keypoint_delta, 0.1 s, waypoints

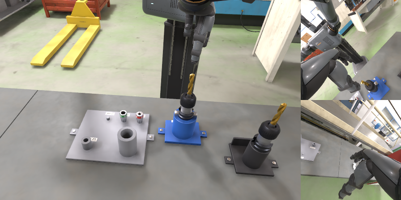R -334 176 711, 0 100 0, -50 0 -87, 96, tips 17 -13 122, 29 106 124, 6 107 125, -18 107 121. L 119 234 466, 0 100 0, -30 1 -95, 70, tips 17 -3 123, 28 -90 125, 6 -90 124, -13 -40 67. Base. Camera 519, 1 65 76, 100 -2 0

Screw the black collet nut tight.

R503499500499501500499500500 L515480531510501494490500508t500500500i500499500m500500500r500500500 B500500500
